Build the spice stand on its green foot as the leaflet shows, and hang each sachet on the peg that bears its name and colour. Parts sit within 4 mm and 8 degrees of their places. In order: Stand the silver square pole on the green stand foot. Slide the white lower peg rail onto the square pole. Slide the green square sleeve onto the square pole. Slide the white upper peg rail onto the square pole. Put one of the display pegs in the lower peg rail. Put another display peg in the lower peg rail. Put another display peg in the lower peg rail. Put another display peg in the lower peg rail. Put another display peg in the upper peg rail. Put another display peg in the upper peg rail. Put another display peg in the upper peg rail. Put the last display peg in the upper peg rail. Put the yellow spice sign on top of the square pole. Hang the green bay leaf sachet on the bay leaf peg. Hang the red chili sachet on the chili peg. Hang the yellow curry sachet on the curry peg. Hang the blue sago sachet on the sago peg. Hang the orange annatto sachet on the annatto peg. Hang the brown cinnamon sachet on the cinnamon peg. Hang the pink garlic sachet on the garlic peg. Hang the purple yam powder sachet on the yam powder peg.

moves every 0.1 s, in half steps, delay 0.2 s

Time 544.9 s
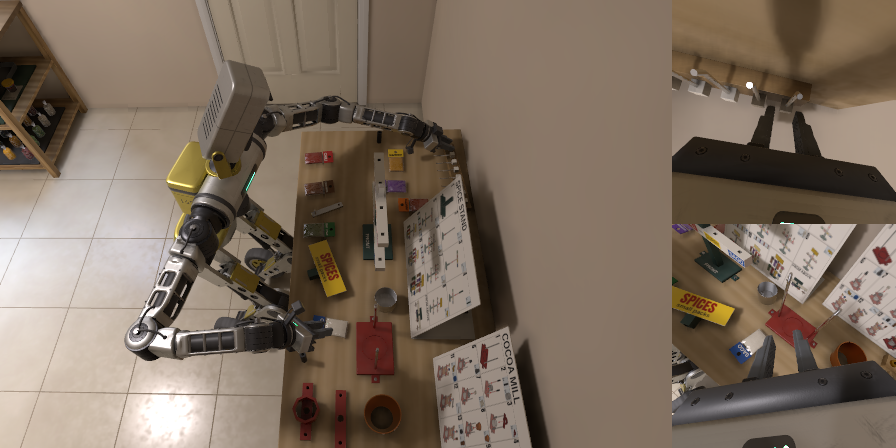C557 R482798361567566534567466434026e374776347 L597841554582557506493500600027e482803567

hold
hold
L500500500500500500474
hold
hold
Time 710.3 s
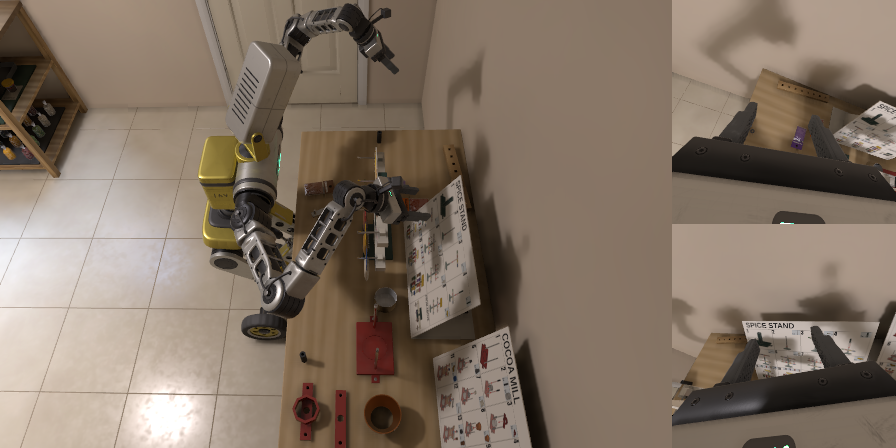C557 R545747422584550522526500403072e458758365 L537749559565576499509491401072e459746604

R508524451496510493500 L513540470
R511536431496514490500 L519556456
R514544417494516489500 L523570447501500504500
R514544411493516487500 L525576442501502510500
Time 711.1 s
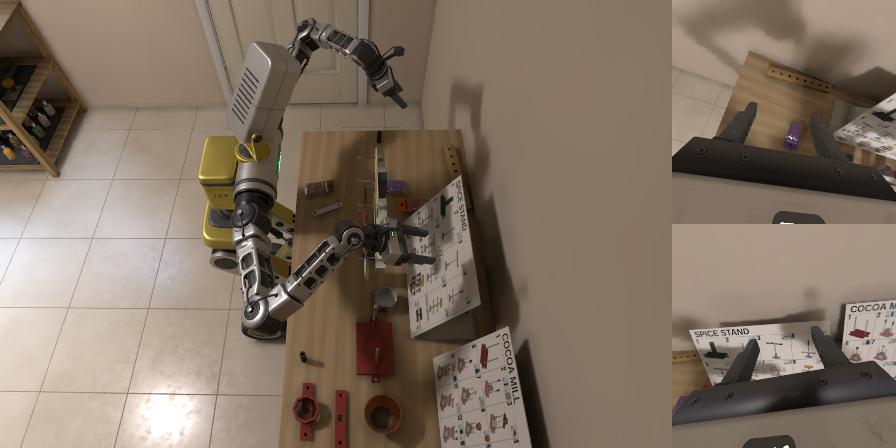C557 R549761394592538502506490401072e443771358 L545775540556583499508494401072e472747597

R502508484 L521578438503504520500
L519578437501504521500
L519578437501506521500
L518578438503506520500e553518437
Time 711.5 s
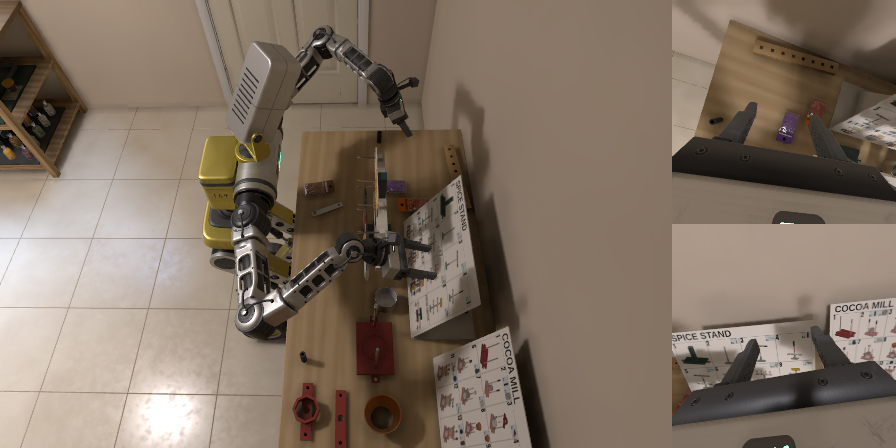C557 R550763389593536499503489401072e441772357 L549793526541591499506497400072e485748585

L519578439503504520500e549520433
L519578439501504521500
L519582442501506521500
L518582444500506520500
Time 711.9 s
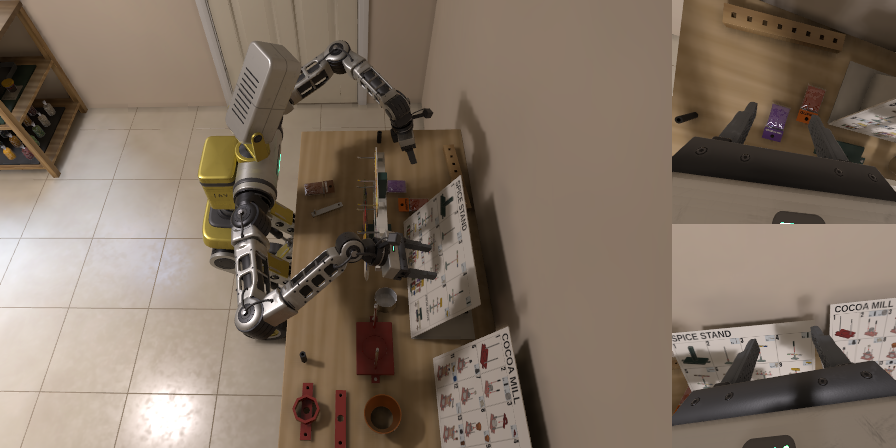C557 R550763389593536499503489401072e441772357 L554811513526597500503499400072e496754570

L516582448500504520500
L516582448501504518500
L515578452501504518500e521550418
L515570458500504517500
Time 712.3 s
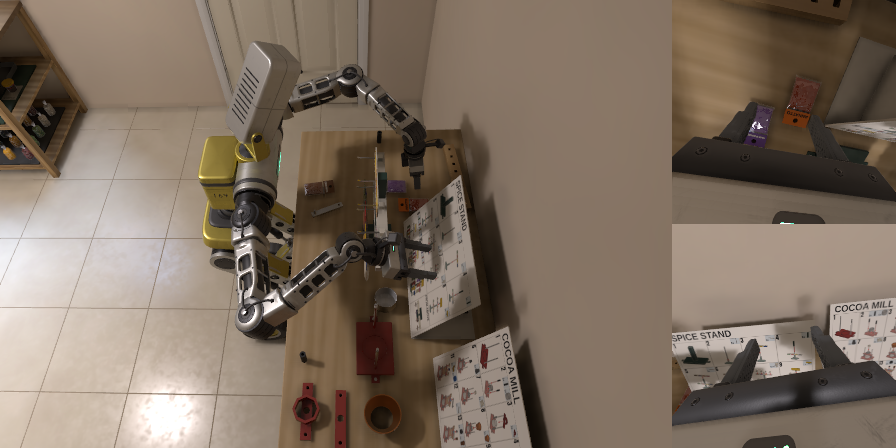C557 R550763389593536499503489401072e441772357 L557829500510600500499500400072e504766554

L512548469500504511500
L506530480500502506500
L504512490
L503504497500500500500
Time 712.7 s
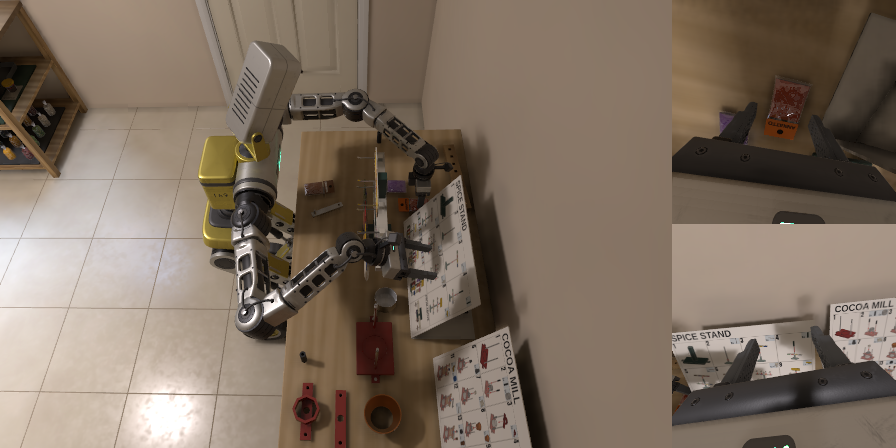C557 R550763389593536499503489401072e441772357 L560841493500600500496500400072e506775540

hold
hold
L500498500
hold
hold
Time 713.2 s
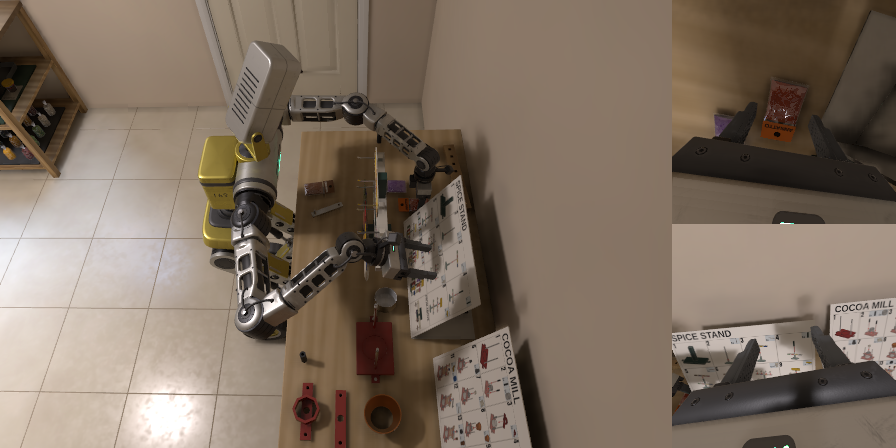C557 R550763389593536499503489401072e441772357 L560841493500600500496500400072e506775539

R500498500 L500498500
hold
hold
hold
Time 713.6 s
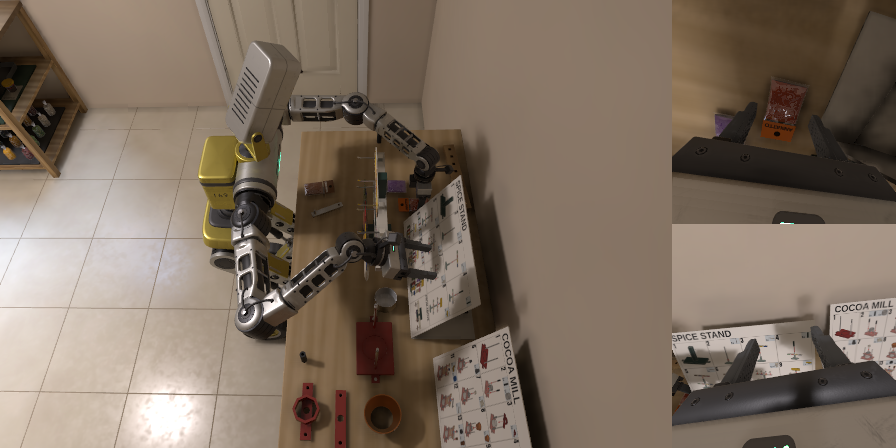C557 R550763389593536499503489401072e441772357 L560841493500600500496500400072e506775539

L500510500
L500520500500500500497
L500530500
L500534500500500500497
L499532499
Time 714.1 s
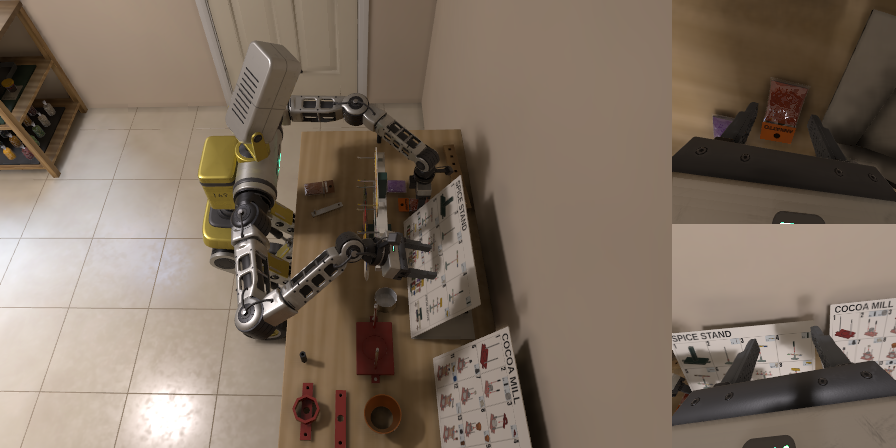C557 R550763389593536499503489401072e441772357 L560844493500600500496500400069e506778539

L500524497500500500497
L500512500
L500504500500500500497
hold
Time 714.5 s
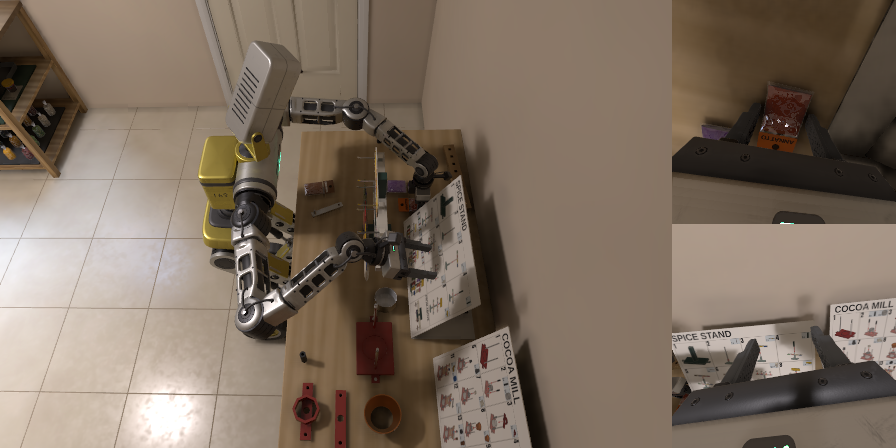C557 R550763389593536499503489401072e441772357 L560850492499600500496500400063e505781538

L500500500500500500497
hold
L500500500500500500497
hold
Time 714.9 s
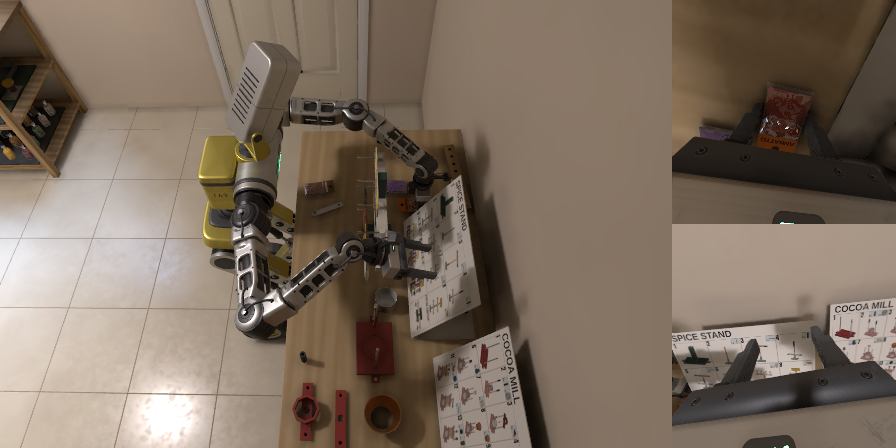C557 R550763389593536499503489401072e441772357 L560850492500600500496500400058e505781538

hold
L500500500500500500497
hold
hold
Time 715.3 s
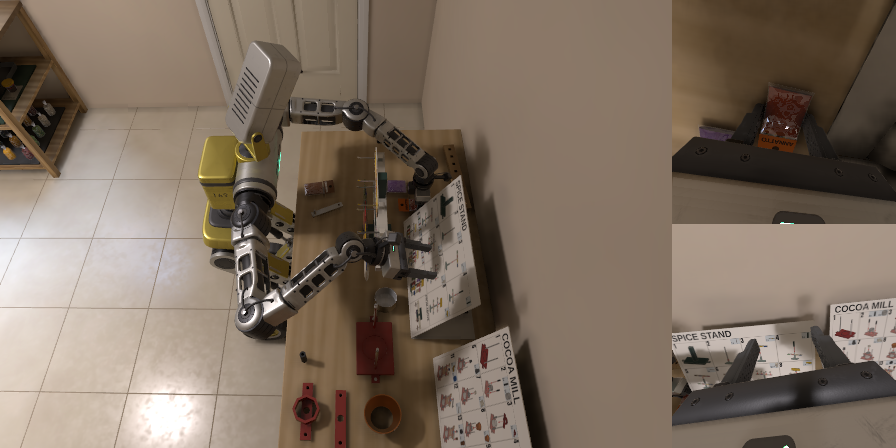C557 R550763389593536499503489401072e441772357 L560850492500600500496500400054e505781538

L500500500500500500497
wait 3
L500500500500500500497
L500500500500500500496
L500502500500500500508
L500502500500500500508
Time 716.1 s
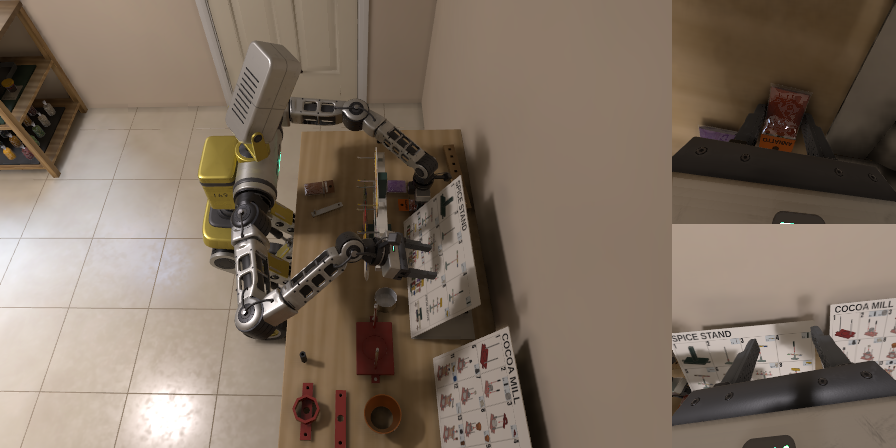C557 R550763389593536499503489401072e441772357 L560850492500600500496500400050e505781538

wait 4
R501492510 L500488500
R503480523 L500470500
R501462544 L499442504497500497500
R501448558 L494422508493500493500e499442548
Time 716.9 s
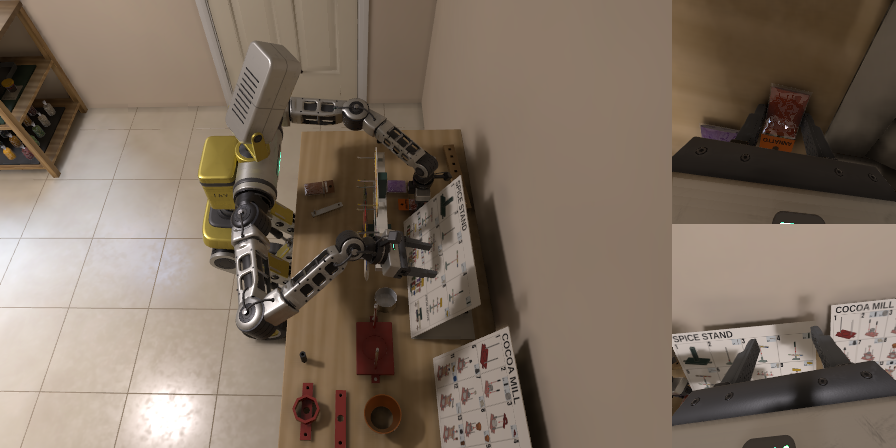C557 R550761392593536499503489401072e443771358 L560847492500600500496500400049e506779538

R499442565 L487414521486500486500
R501446561 L477416534480500480500
R502458548e535466519 L468420545478500477500
R501472533 L460424553476500479500
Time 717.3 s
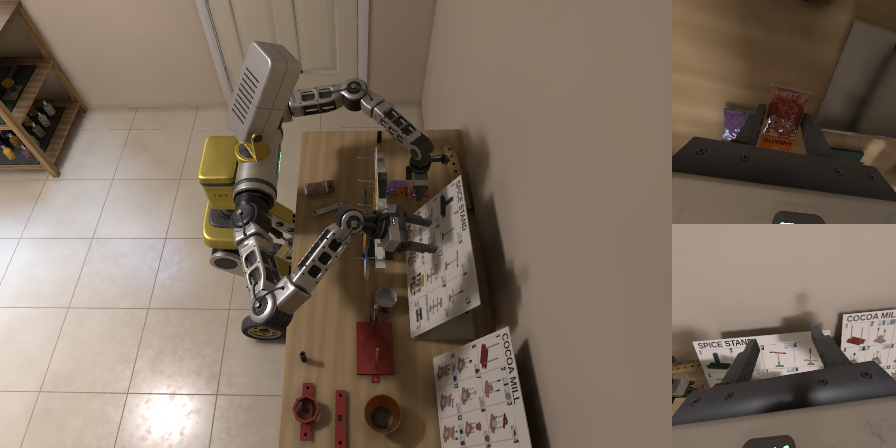C557 R550751403593536499503489401072e451766360 L558832496508599492496493400049e505769549

R498486516 L456426555476500479500
L455426557476500476500e431480615
L455424557476500476500e421488608
L455424557476502476500e415500597
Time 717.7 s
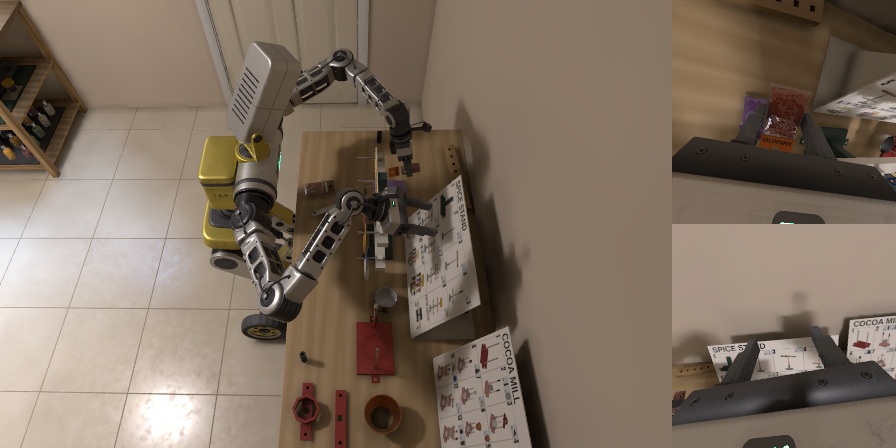C557 R550745409593536499503489401072e456760363 L548812509529592473493474404050e491761584

L457424559476502476500e408512589
L457424559476500476500e404514577
L458428555478500480500e409522564
R500500500 L463434550479502481500e416524549
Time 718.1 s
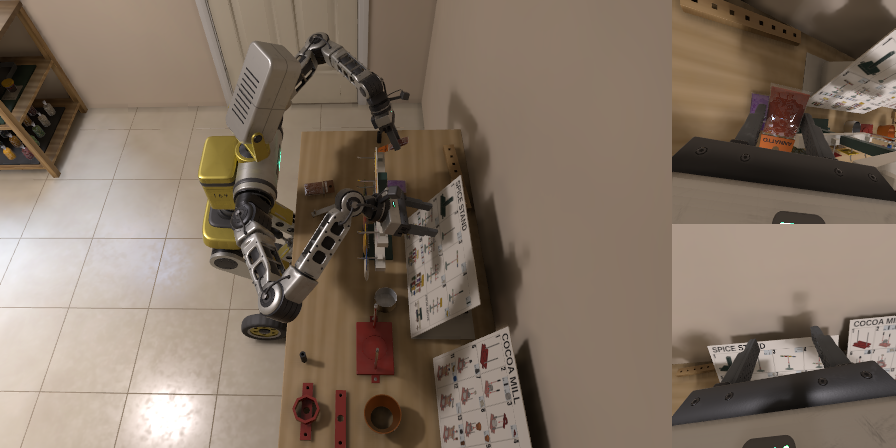C557 R550746409593536499503489401072e456761363 L538795522546578457486459410050e470762604

L474450539485500484500e435520533
L483468522490500490500
L491486511496500496500
L499496504
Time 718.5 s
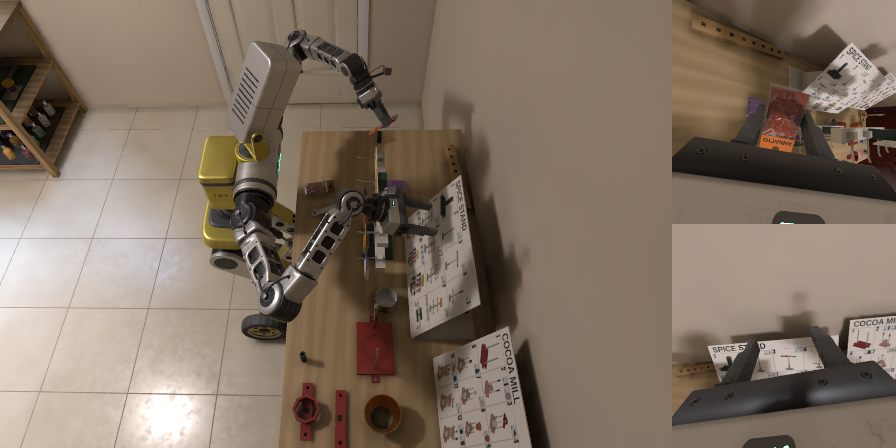C557 R550746409593536499503489401072e456761363 L531784531554566448480450416050e456767612

hold
hold
hold
B497500505
B492500515
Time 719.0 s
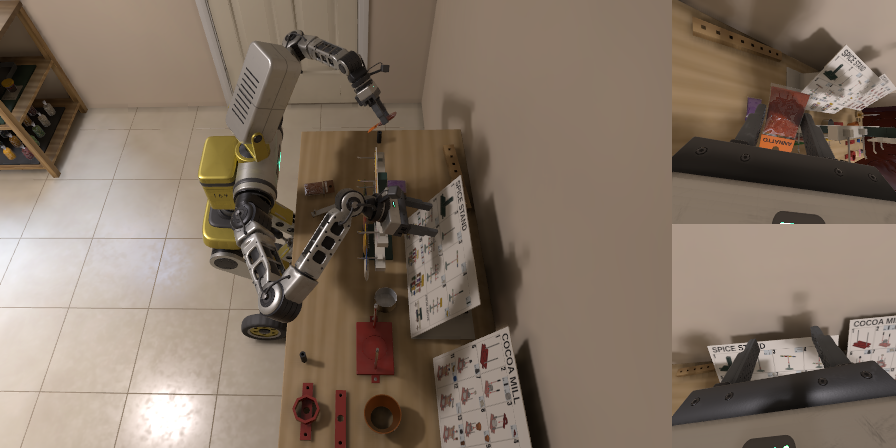C557 R550746409593536499503489401072e456761363 L531783531554566448480450416050e455767612

B486500527
R500498503 L497498503 B480499539
B475499550
B470499558
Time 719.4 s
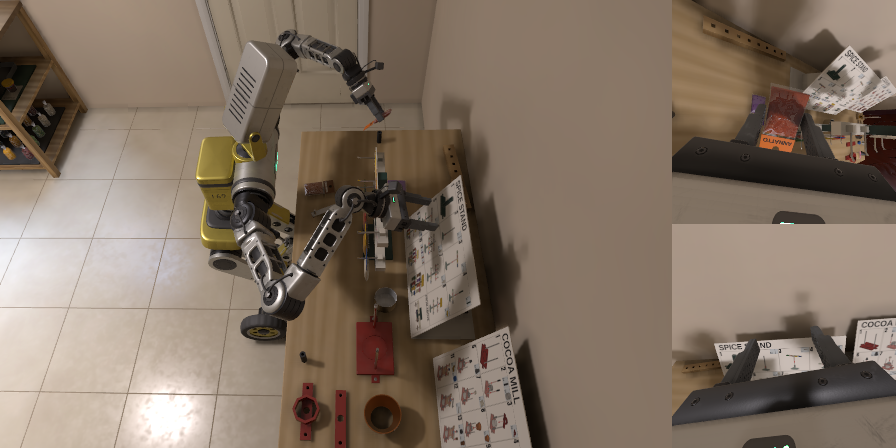C557 R550746417593536504509489401072e460761367 L524783538557566451485450415050e439767614

R499500501 L499500501 B466498565
B464497571
B463497574
R500500500 B463497575
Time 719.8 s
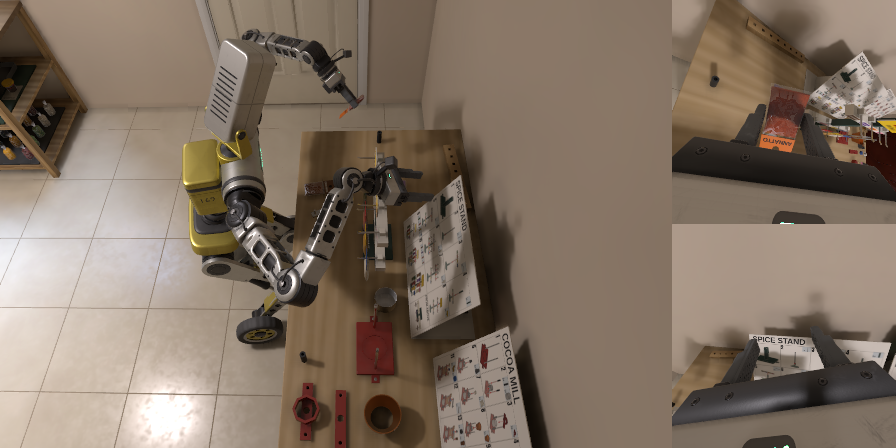C557 R547746443591536522527489404072e469760377 L498783556565566463501450414050e399767615

B463498573
B464498570
B467498565
B471498558
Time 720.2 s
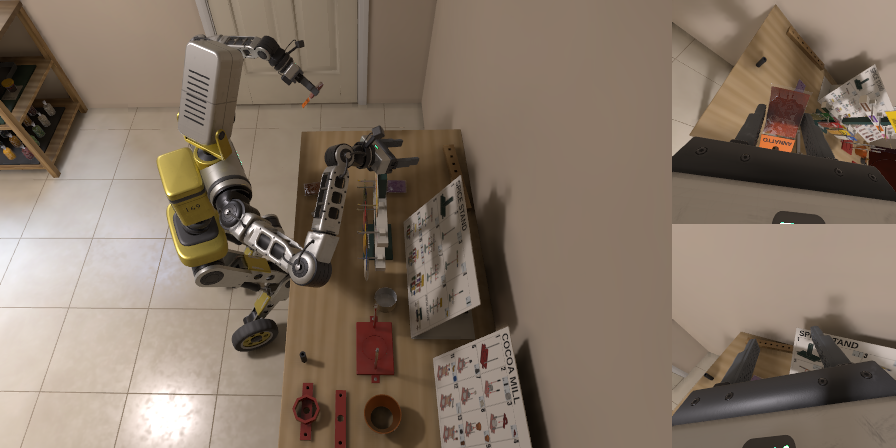C557 R539746469584536540546489412072e474760386 L468783570572566477519449416050e364767609

B476499548
B481499538
R501500499 B486499527
L503500500 B493500515
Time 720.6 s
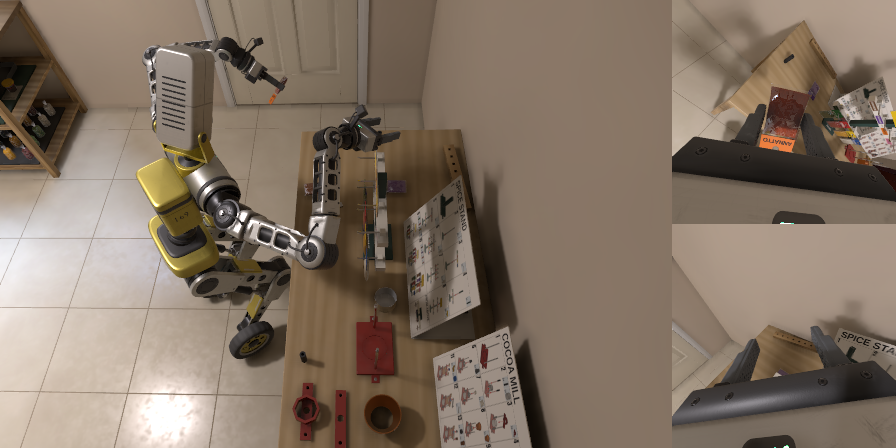C557 R525745491575536555562489423072e479760399 L436783577575566491535450421050e325767594

R503500497 L504500499 B495500502
R503502500 B487500490
B471501480
B457501472
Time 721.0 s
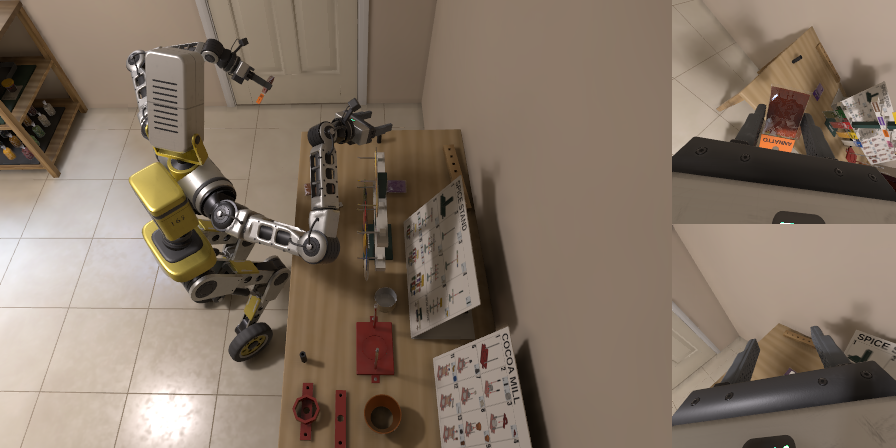C557 R522746494573536558565489425072e477761397 L431783577575566493537449422050e321767591

R496496496 L497498497 B448502466
B446502464
R499500499 B449502466
B457501472
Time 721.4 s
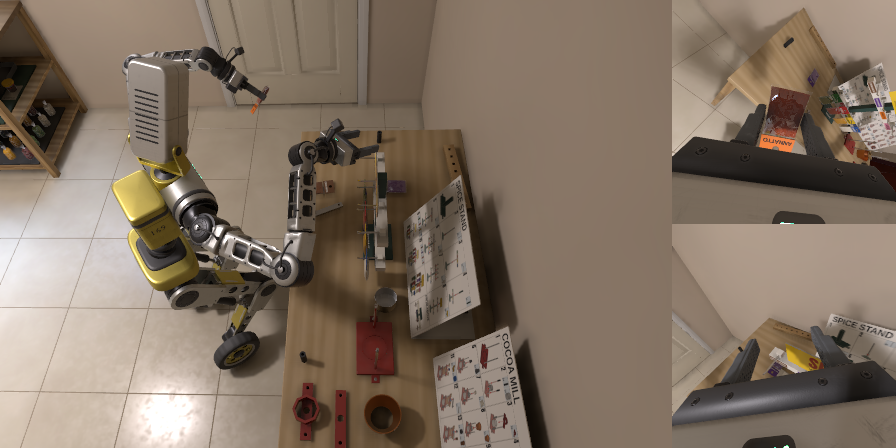C557 R510746472577536552559489420072e459761381 L425783562574566488531450420050e317767585

B469500480
B485500490
R504502504 L500502503 B500500492
L501502504 B510500484
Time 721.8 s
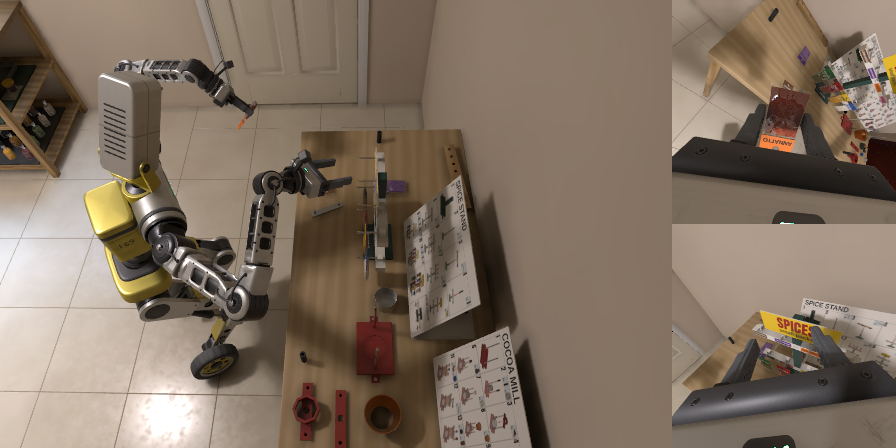C557 R492745447582536545551489415072e433761361 L417783544573566481524450417050e311767578

L503500500 B516500469
L503500497 B521499455
R500502497 B526499443
B529498435
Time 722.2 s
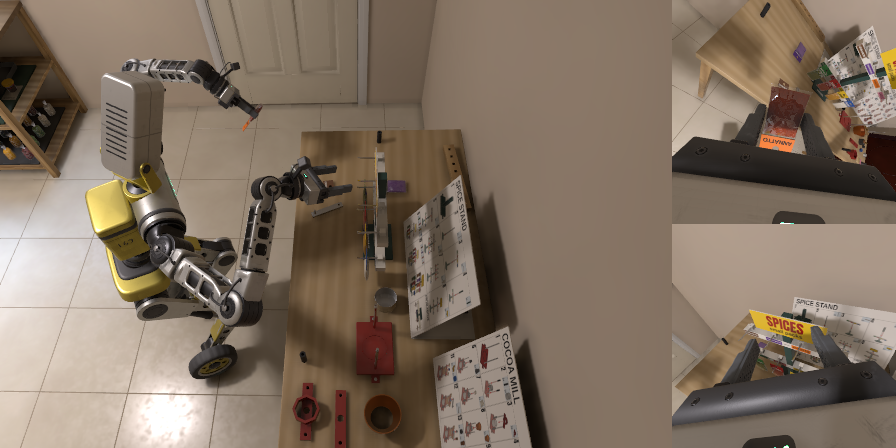C557 R497745439585536539545489412072e431761356 L427783542571566476518450416050e328767583

R501500499500502500500 L501500499 B531498431
B532498430
R500500500 B531498432
B528498438
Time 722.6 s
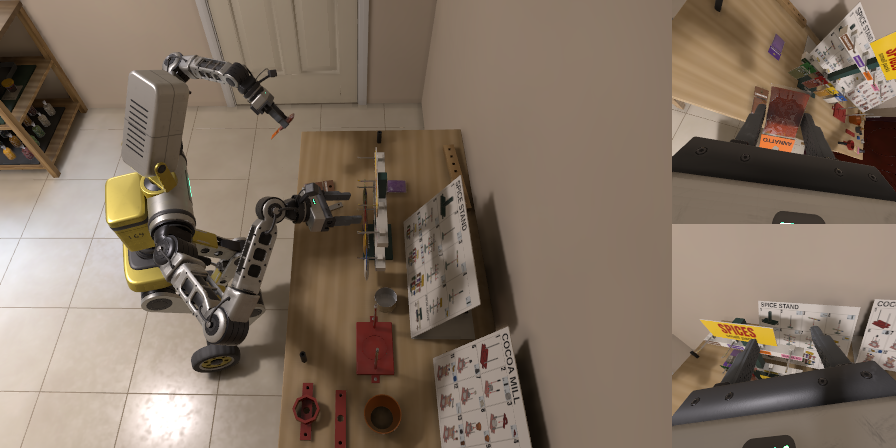C557 R503745413591536520526489404072e422761345 L456783527565566462501450414050e369767588

B524499447
B519499458
B513499471
R500500503 L499498501 B506500486
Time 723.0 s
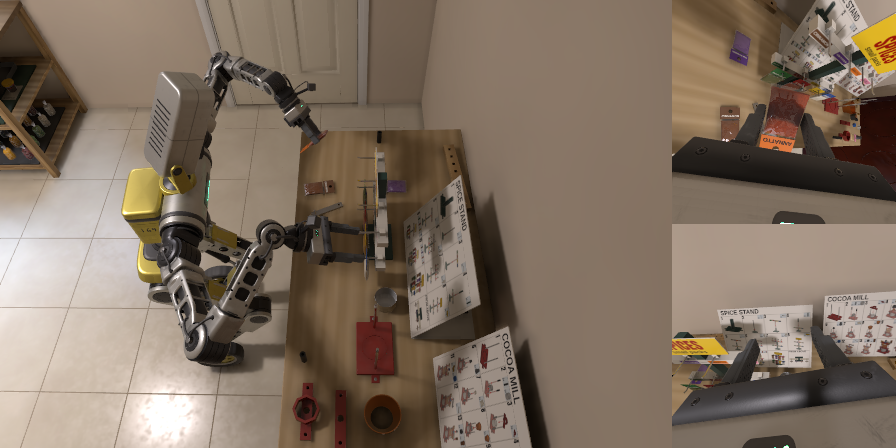C557 R505746388593536503508489401072e413761337 L479783509557566451485450415050e402767585

R500498503500498500500 L497498503
hold
R500500500
hold
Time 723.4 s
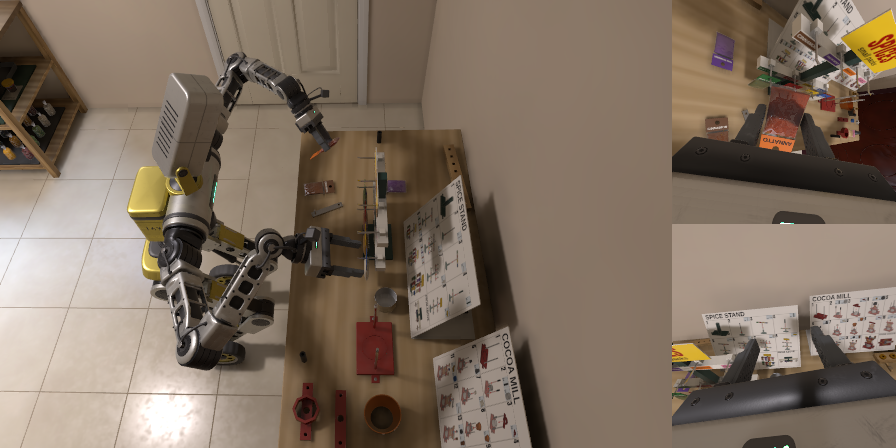C557 R505745384593536501505489401072e412761336 L484783505555566449482450416050e406767584

hold
hold
L504500499497496500500
L507500496494492503500
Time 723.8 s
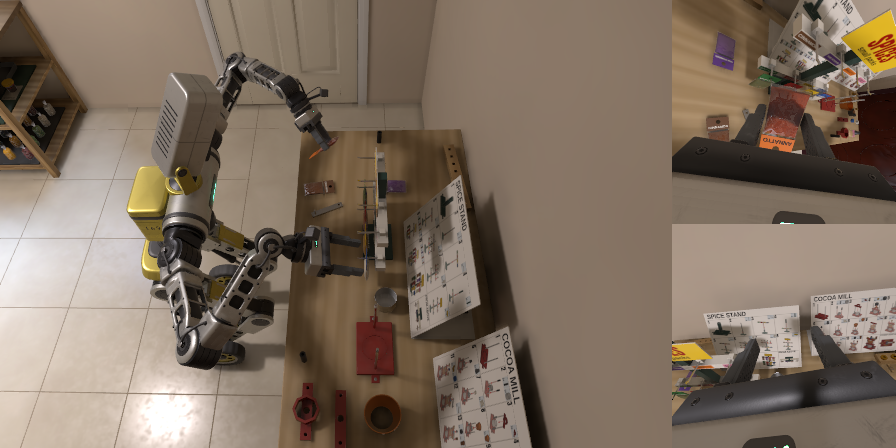C557 R505746384593536501505489401072e412761336 L483783505555566449482450416050e406767584

L511498489490486504500
L514496480486478505500
L514496475482474507500
L516494473479472507500
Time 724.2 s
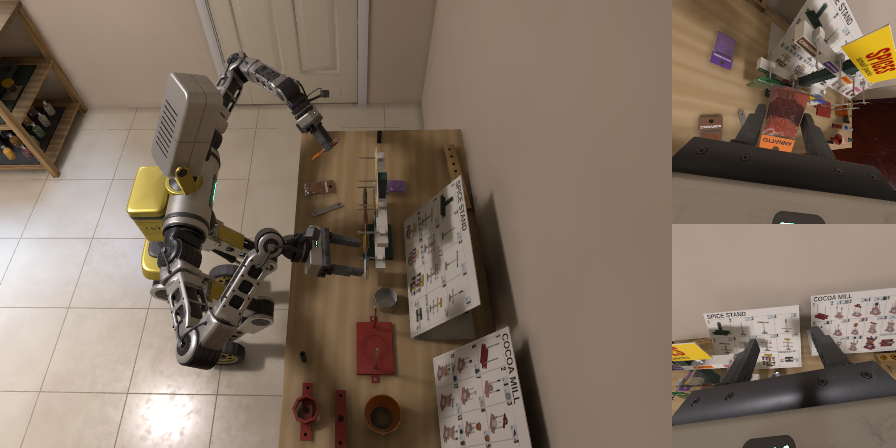C557 R505746384593536501505489401072e412761336 L486783503559564450493443418050e408766583

L514494472477472505500
L513494470477474505500
L513494470477474505500
L514494469476472507500
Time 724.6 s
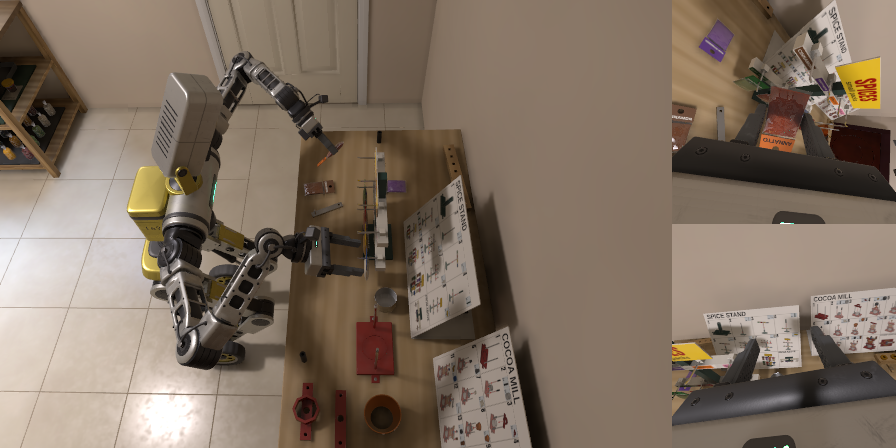C557 R505746384593536501505489401072e412761336 L489781496566559453512430429050e413764581

L513494470474472505500
L513494470474474505500
L513494470474476505500
L513494470473476504500
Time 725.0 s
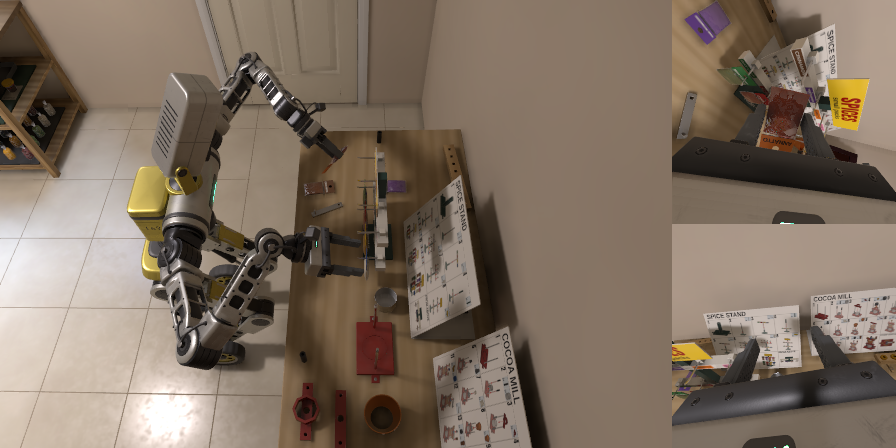C557 R505746384593536501505489401072e412761336 L492780490573553457528419448050e420762577

L512494472473474504500e529492481
L510496470473476504500e531492475
L512496469472476503500e533498476
L510496470470476504500
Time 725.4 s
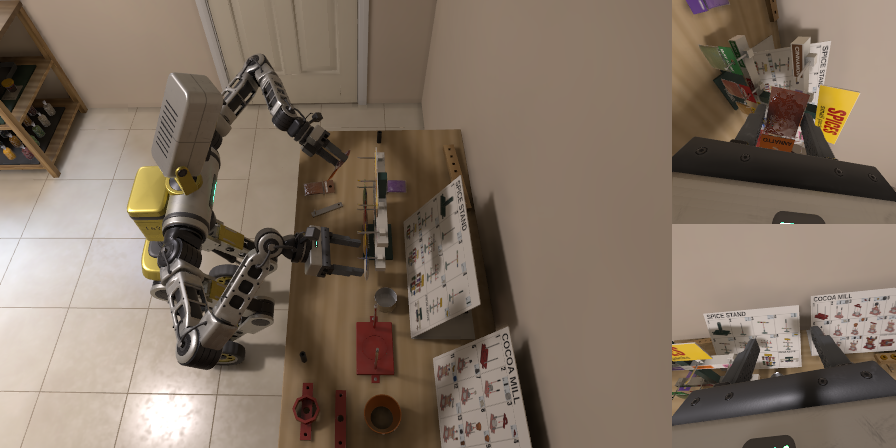C557 R505746384593536501505489401072e412761336 L495779483579547461538412471050e427761572

L509498469470478504500
L509498469472480503500
L506498469470480501500
L503500469469480502500
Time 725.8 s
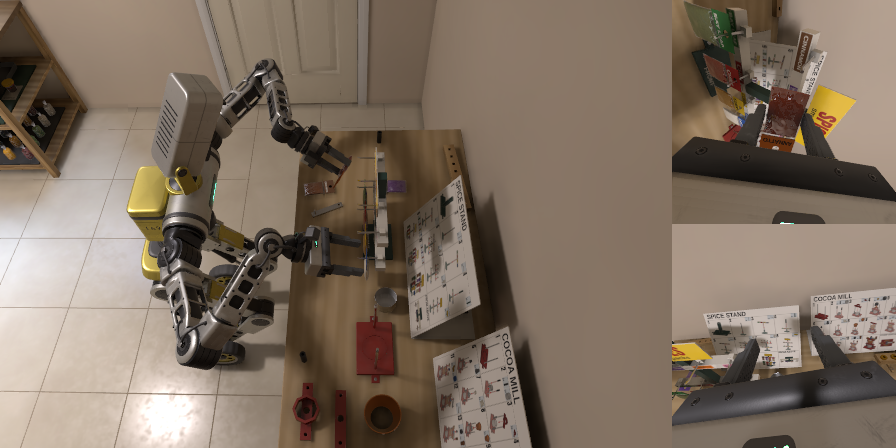C557 R505746384593536501505489401072e412761336 L497778476584541465543410498050e435762566

L503502469469480502500
L503502469469480500500
L502506470469480500500
L499506470469482500500
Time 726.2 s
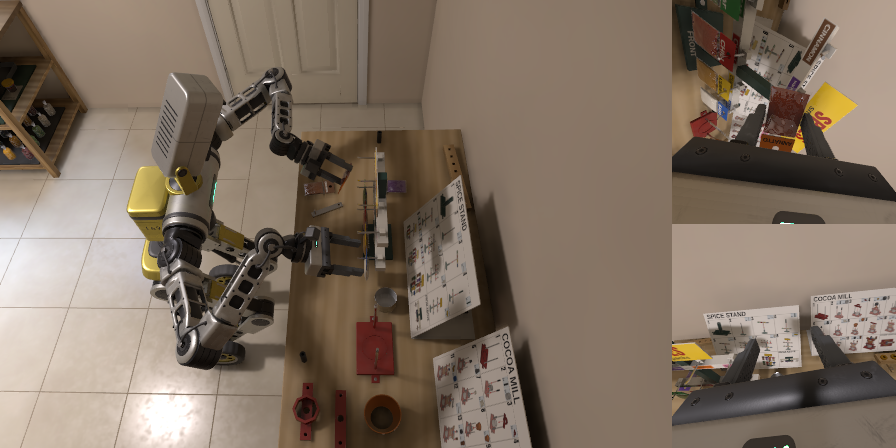C557 R505746384593536501505489401072e412761336 L498779469589534470542413526050e442765558

L496506470469484500500
L495508472469484500500e525518459
L493512473467484498500
L490514473467484498500
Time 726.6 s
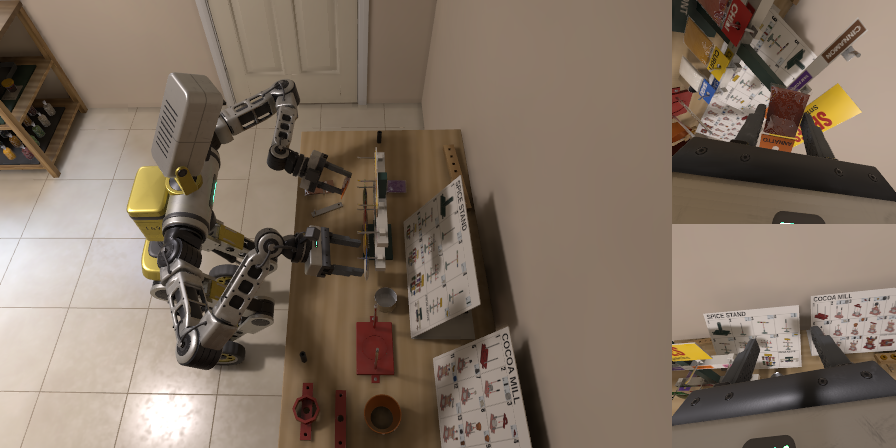C557 R505746384593536501505489401072e412761336 L497780464592528474538421548050e447769551

L490512476467484498500
L492514474467486498500
L495516474466486497500
L499518476466488497500
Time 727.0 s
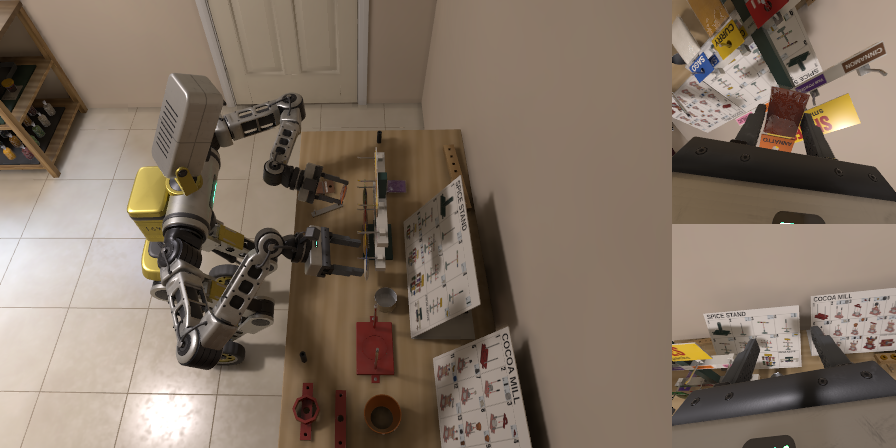C557 R505746384593536501505489401072e412761336 L495783457596520480528438573050e453778540

L502518476466488497500e509532463
L505518476468488495500
L509518477466490494500
L514518480466490494500
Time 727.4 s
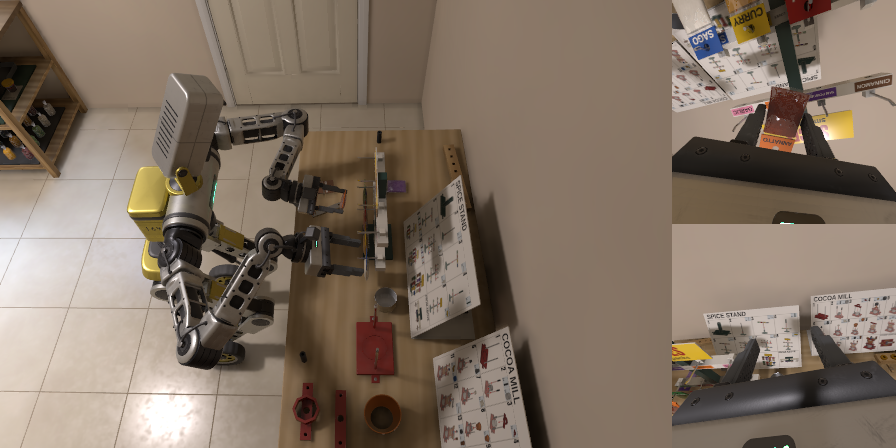C557 R505746384593536501505489401072e412761336 L496787452598512485519459589050e456786531

L519518485466490494500
L519516485466492494500
L520514486469494494500e496524479
L517512489472494494500
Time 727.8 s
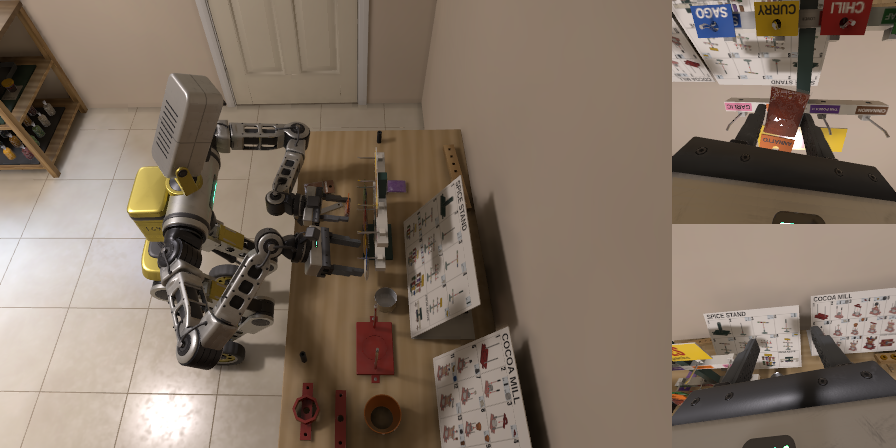C557 R505746384593536501505489401072e412761336 L499791448599504490510484598050e455795524

L511510492480496497500
L507508496489498497500
L504502499
L501500499497500500500
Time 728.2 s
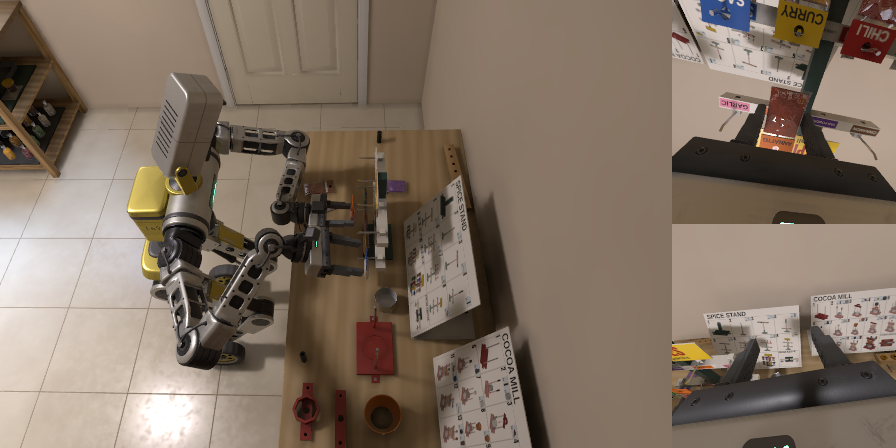C557 R505746384593536501505489401072e412761336 L502793446600500493507499600050e454799521

hold
hold
L507500499500498500500
L516500499
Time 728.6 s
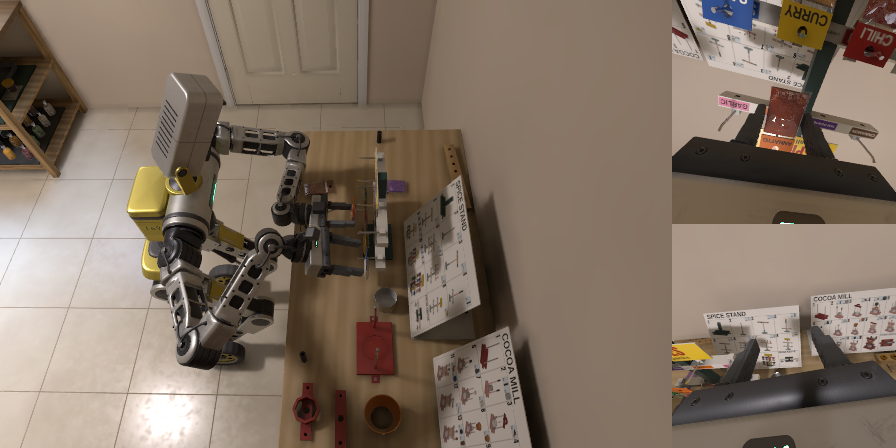C557 R505746384593536501505489401072e412761336 L503793446600500493507500600049e454799521

L521502499
L524504499
L527506499
L524504499
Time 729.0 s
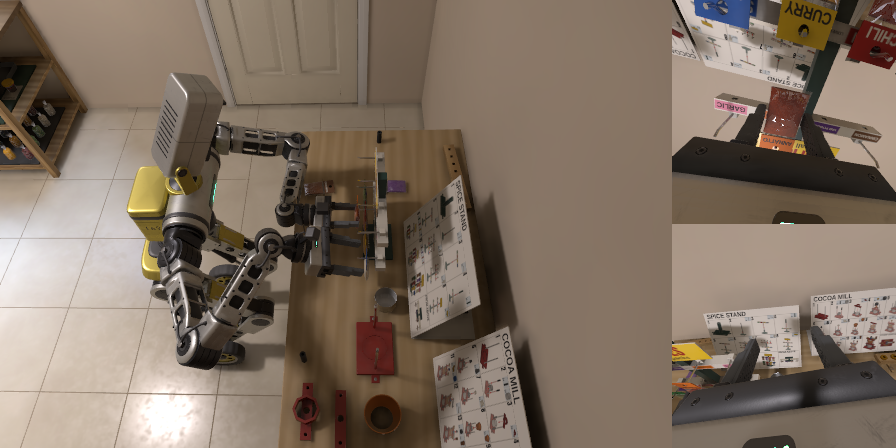C557 R505746384593536501505489401072e412761336 L507794445600500494506501600049e454799521

L521502499
L518500499
hold
L503500500
